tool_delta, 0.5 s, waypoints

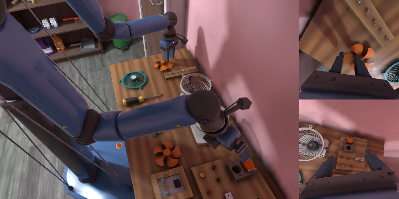R 193 561 278, 47 89 0, 51 -27 -82, 94. L 50 728 913, -2 100 -2, -69 -3 -73, 35. Base. Camera 768, -6 76 64, 100 8 0

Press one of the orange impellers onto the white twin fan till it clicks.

R502500501500500500500 L499498511503501500465 B500500500
